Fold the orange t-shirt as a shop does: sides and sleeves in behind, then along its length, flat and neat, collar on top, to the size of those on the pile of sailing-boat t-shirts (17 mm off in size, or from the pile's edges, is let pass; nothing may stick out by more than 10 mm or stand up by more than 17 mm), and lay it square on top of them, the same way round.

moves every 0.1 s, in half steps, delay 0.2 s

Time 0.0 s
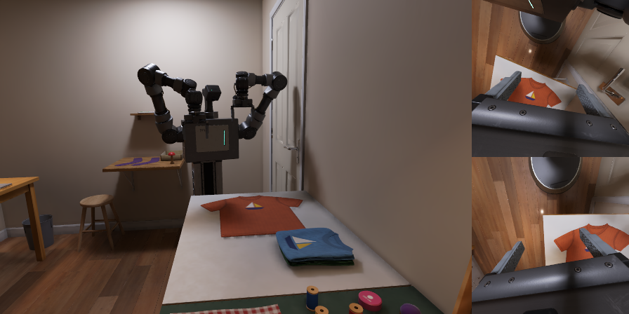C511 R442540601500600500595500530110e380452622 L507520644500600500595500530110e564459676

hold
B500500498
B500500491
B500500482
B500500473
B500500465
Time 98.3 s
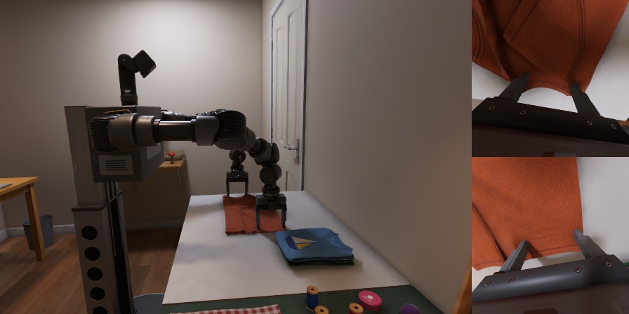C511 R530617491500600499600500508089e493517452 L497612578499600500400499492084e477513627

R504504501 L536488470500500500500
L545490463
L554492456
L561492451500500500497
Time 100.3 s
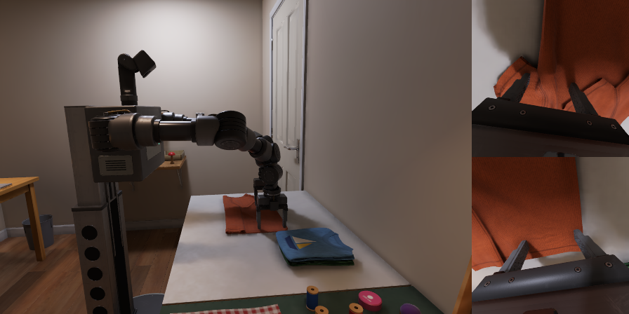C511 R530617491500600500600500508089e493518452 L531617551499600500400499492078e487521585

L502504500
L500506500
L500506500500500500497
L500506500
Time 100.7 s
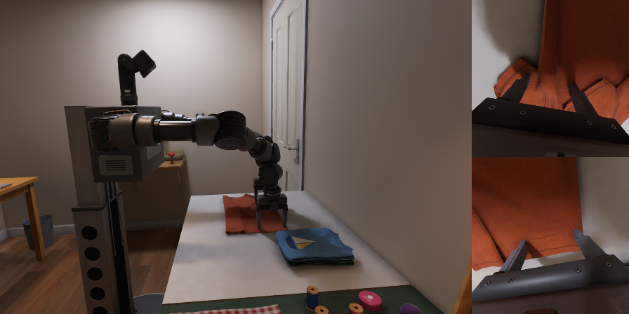C511 R530617491500600500600500508089e493518452 L531617551499600500400499492078e487521585

hold
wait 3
L502504500500500500507
L504504501
L508504501500500500514
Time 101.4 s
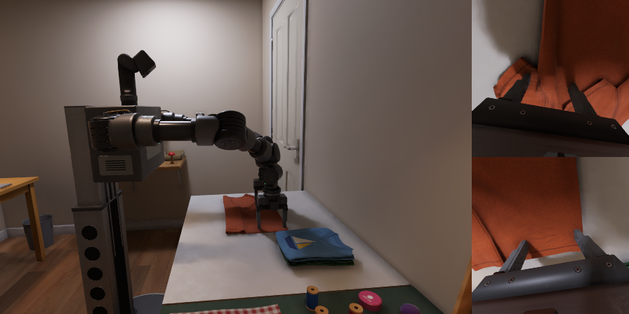C511 R530617491500600500600500508089e493518452 L531617551500600500400500492075e487521585

L508506501
L508504501500500500507
L510504501
L510504501500500500507
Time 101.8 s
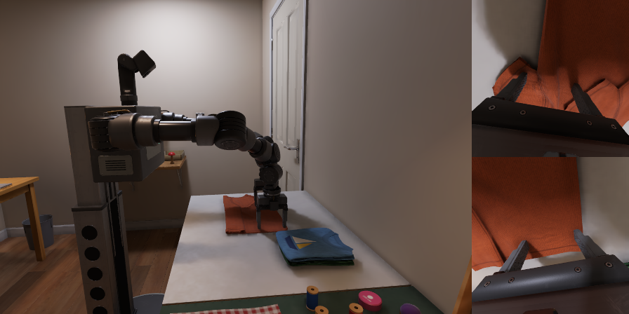C511 R530617491500600500600500508089e493518452 L532617551500600500400500492094e487522584

L510504499
hold
L504504501
hold
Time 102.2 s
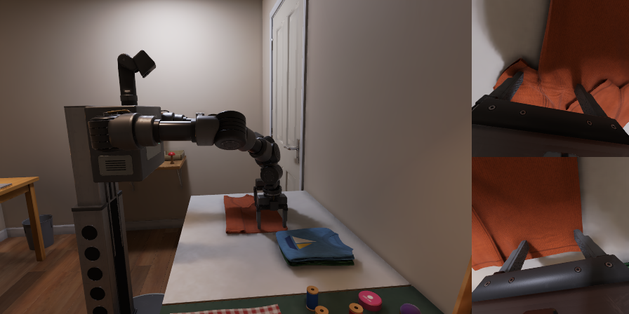C511 R530617491500600500600500508089e493518452 L534617551500600500400500492102e487522582

hold
R502498500 L502498500
R502488500 L502490500
R502478498 L504478501
R500468500502498500495 L502468500500502500493
R498462500502498500497 L502462500500506500496
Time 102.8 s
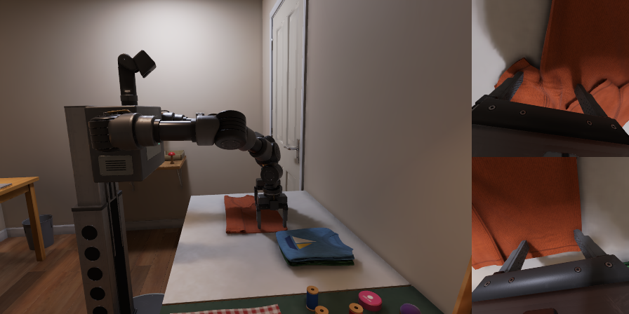C511 R531616491500600499600500508090e493516452 L534616551500600500400500492102e488520583

R500462498500500500486 L502462502500510500482
R502464496 L504464502500520500500
R502468496500500500478 L506468503500530500473
R503468494 L507468505500536500500
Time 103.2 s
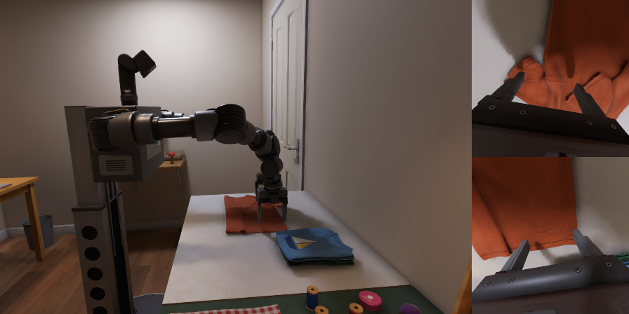C511 R531609490500600500600500508081e493511450 L535609551500600500400500497098e488515584

R501468492500500500489 L507468505500536500473
R501470490 L509470505500536500500
R503472488500500500491 L511472507500536500488
R503476488 L513474508500534500500
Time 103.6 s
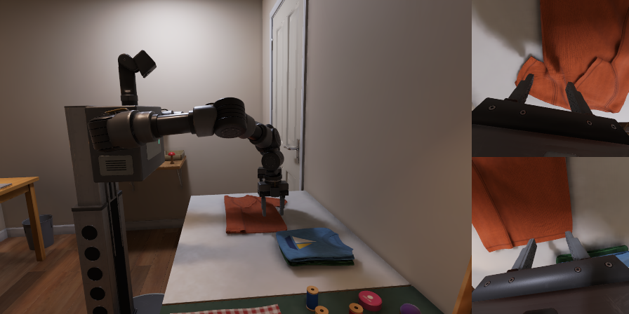C511 R531602489500600500600500508054e492506448 L536602552500600500402500522057e487509583

R503478488500500500495 L513478510500530500494
R503482490 L511484507500524500500
R501488492 L507490505500518500500
L504494502
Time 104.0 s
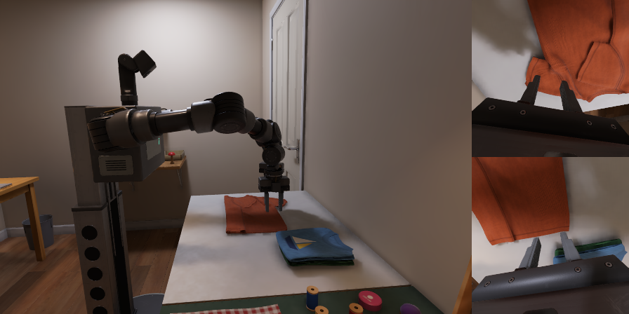C511 R532597486500600500600500508040e492503446 L539597554500600500410500544040e487505582

hold
R500500500
hold
hold
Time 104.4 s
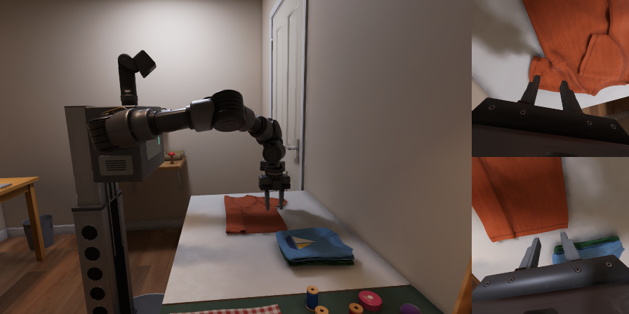C511 R532596486500600500600500508040e492503445 L540596555500600500413500549040e487505581

B504500500
B515500500
B528500500
B532500500
B525500500
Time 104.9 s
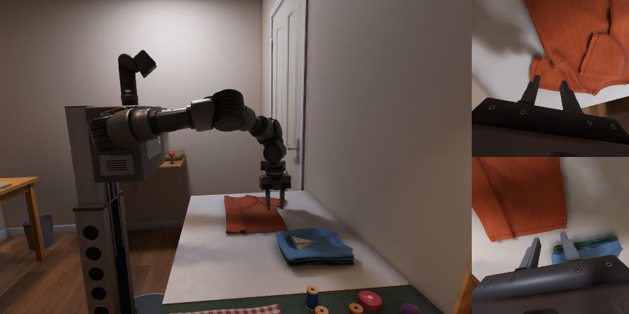C511 R535595486501600500600499508040e497502446 L543595555501600500413501549040e493505582

hold
hold
hold
hold
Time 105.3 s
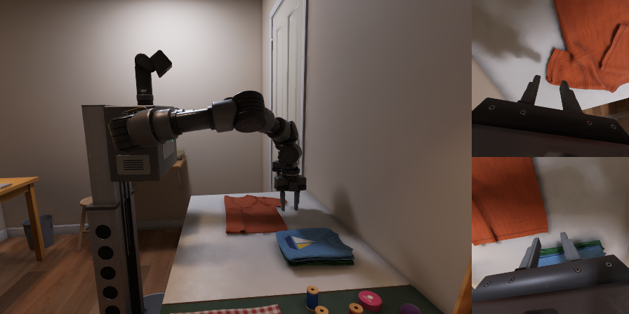C511 R547598486499600500600501508040e504502445 L555598555499600500413499549040e499504583

hold
hold
hold
hold
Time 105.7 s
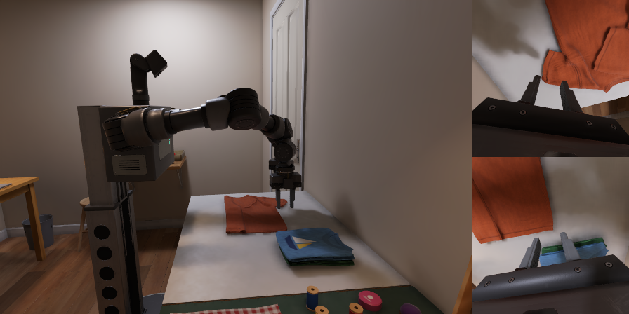C511 R542594486501600500600499509040e503502446 L549594555501600500413501549040e498504582

hold
hold
R492502499 L494502499
R498518500500500500497 L500518500500500500497
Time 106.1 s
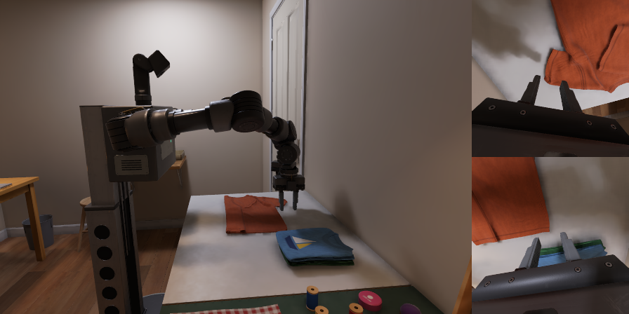C511 R545596486500600500600500508040e504503446 L552596555500600500413500549040e499505582

R500532500 L504532499
R496534499500500502496 L502534498500500502496
R492534499 L499534496
R490534499 L497532496
